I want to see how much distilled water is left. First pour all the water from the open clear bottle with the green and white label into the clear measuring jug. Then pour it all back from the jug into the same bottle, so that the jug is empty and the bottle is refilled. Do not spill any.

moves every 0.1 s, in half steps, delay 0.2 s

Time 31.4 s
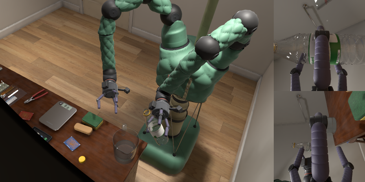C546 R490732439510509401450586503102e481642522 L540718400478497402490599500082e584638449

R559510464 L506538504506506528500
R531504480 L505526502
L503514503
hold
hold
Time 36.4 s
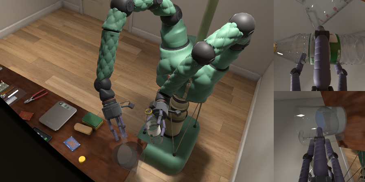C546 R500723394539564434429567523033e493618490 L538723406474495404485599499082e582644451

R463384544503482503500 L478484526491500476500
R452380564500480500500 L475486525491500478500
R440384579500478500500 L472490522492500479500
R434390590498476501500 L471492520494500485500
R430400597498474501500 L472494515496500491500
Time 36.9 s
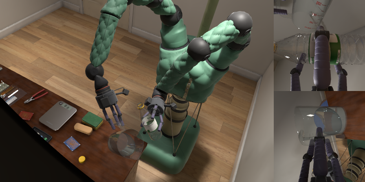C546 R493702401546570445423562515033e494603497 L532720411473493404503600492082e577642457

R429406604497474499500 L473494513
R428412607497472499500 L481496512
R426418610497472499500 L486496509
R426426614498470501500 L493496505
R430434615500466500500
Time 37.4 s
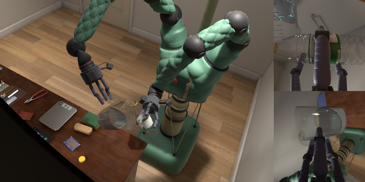C546 R478684421555570454421562501032e491596509 L527719414473492404507599490082e574643460

R444446605500464500500
R461460588501462502500
R489478560500468504500
R508492533500474506500
R522500513500484504500
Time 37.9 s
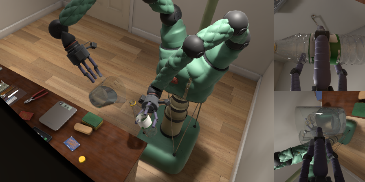C546 R467676440562572469422560483032e488596515 L526719414473492404507599490082e574643460

R524500501501492504500
R517498500
hold
R506494500497500499500
hold
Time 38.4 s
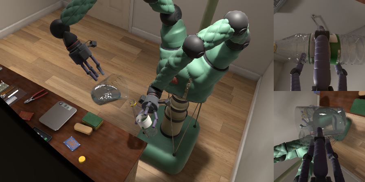C546 R471677442562575475421558479032e489595515 L526719414473492404507599490082e574643460

hold
hold
hold
hold
hold
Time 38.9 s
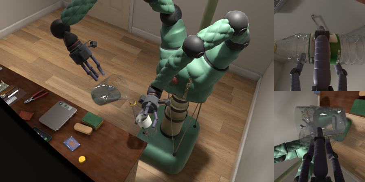C546 R471677442562574474421558479032e489595515 L526719414473492404507599490082e574643460

hold
hold
hold
hold
hold
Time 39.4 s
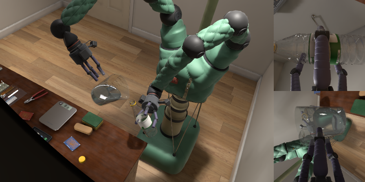C546 R471677442562574474421558478032e489595515 L526719414473492404507599490082e574643460

hold
hold
hold
hold
hold
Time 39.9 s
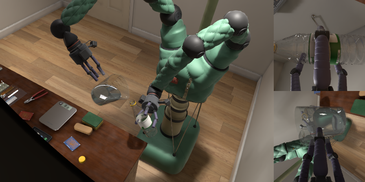C546 R471677442562574474421558478032e489595515 L526719414473492404507599490082e574643460

hold
hold
hold
hold
hold
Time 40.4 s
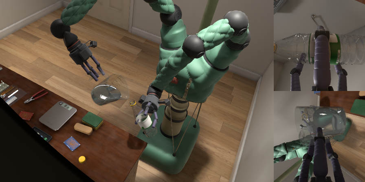C546 R471677442562574474421558478032e489595515 L526719414473492404507599490082e574643460

hold
hold
hold
hold
hold
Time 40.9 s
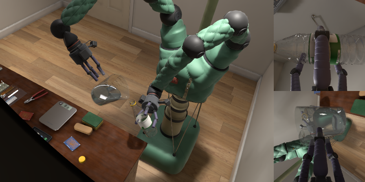C546 R471677442562574474421558478032e489595515 L526719414473492404507599490082e574643460

hold
hold
hold
hold
hold
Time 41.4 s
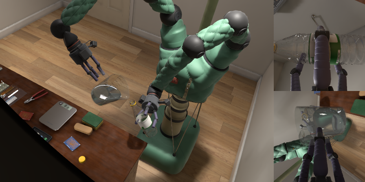C546 R471677442562574474421558478032e489595515 L526719414473492404507599490082e574643460

hold
hold
hold
hold
hold
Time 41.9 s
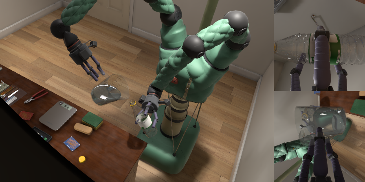C546 R471677442562574474421558478032e489595515 L526719414473492404507599490082e574643460

hold
hold
hold
hold
hold
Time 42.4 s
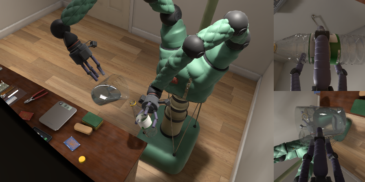C546 R471677442562574474421558478032e489595515 L526719414473492404507599490082e574643460

hold
hold
hold
hold
hold
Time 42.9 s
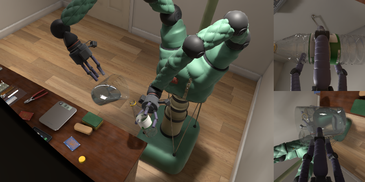C546 R471677442562574474421558478032e489595515 L526719414473492404507599490082e574643460

hold
hold
hold
hold
hold
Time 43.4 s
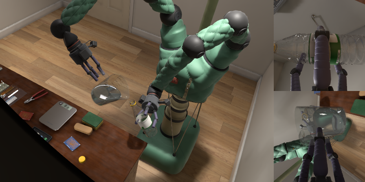C546 R471677442562574474421558478032e489595515 L526719414473492404507599490082e574643460

hold
hold
hold
hold
hold
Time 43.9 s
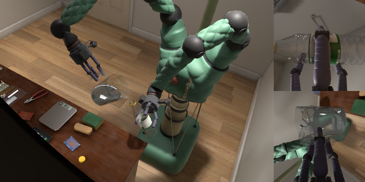C546 R471677442562574474421558478032e489595515 L526719414473492404507599490082e574643460

hold
hold
hold
hold
hold
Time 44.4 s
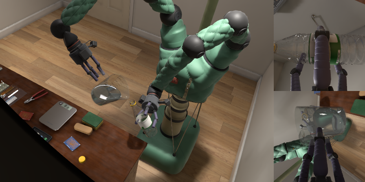C546 R471677442562574474421558478032e489595515 L526719414473492404507599490082e574643460

hold
hold
hold
hold
hold
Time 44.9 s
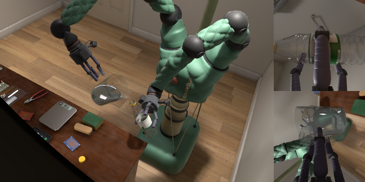C546 R471677442562574474421558478032e489595515 L526719414473492404507599490082e574643460

hold
hold
hold
hold
hold
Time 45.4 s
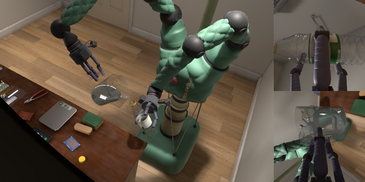C546 R471677442562574474421558478032e489595515 L526719414473492404507599490082e574643460

hold
hold
hold
hold
hold
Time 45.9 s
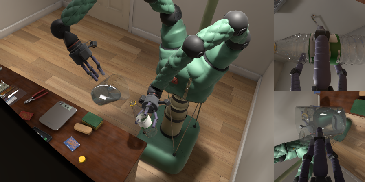C546 R471677442562574474421558478032e489595515 L526719414473492404507599490082e574643460

hold
R505492502
R510490503501502502500
R513486501500502506500
R518484497502502510500
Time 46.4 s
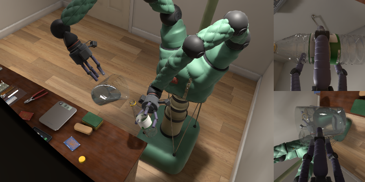C546 R471677442561575474421558479032e490594515 L526719414473492404507599490082e574643460

R519484495502500510500
R519484495504500509500
R518486495504500509500
R517486494504500509500
R515486494503500507500
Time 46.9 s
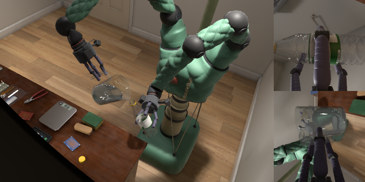C546 R474675441555580476417552481032e493590516 L526719414473492404507599490082e574643460

R517486494503500507500
R515486494502500506500
R514488497502500506500
R512488498501500504500
R510490498501500504500
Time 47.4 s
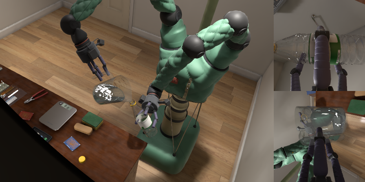C546 R477674439551583478414548482032e496587516 L526719414473492404507599490082e574643460

hold
R506492500499500503500
hold
hold
hold
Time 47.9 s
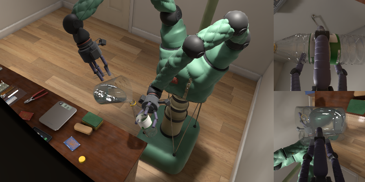C546 R478673439548585479413545482032e497586516 L526719414473492404507599490082e574643460

hold
hold
hold
hold
hold
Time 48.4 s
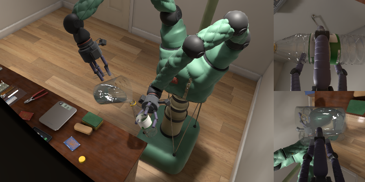C546 R478673439548585478413545482032e497586516 L526719414473492404507599490082e574643460

hold
hold
hold
hold
hold
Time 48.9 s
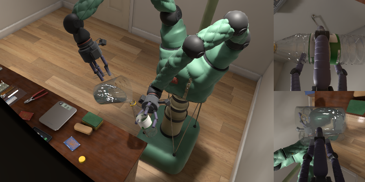C546 R478673439548585478413545482032e497586516 L526719414473492404507599490082e574643460

hold
hold
hold
hold
hold
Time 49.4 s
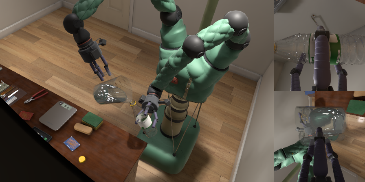C546 R478673439548585478413545482032e497586516 L526719414473492404507599490082e574643460

hold
hold
hold
hold
hold
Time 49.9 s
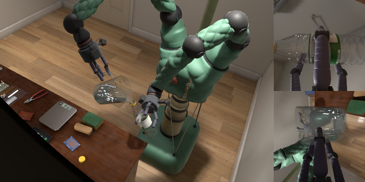C546 R478673439548585478413545482032e497586516 L526719414473492404507599490082e574643460

hold
hold
hold
hold
hold
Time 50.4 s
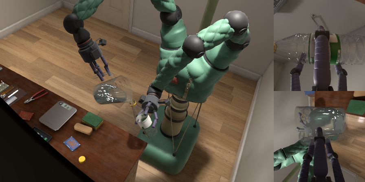C546 R478673439548585478413545482032e497586516 L526719414473492404507599490082e574643460

hold
hold
hold
hold
R503494501500500500500
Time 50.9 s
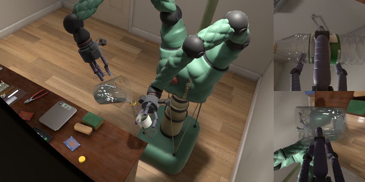C546 R478673439548585478413545482032e497586516 L526719414473492404507599490082e574643460

hold
R504492500
R504490499501500502500
hold
R506490498501500502500
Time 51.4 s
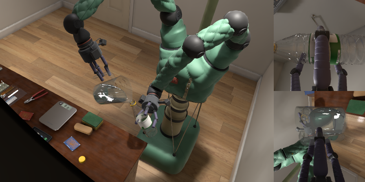C546 R478673439548585479412545483032e497586516 L526719414473492404507599490082e574643460

R506490500501500502500
R506490500501500502500
R506490500501500502500
R506490500501500502500
R506490500501500502500
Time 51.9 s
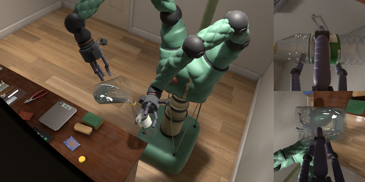C546 R478673438546586480411543483032e498585516 L526719414473492404507599490082e574643460

R504490500501500502500
R504490500501500502500
R504490500
R504490500499500503500
hold
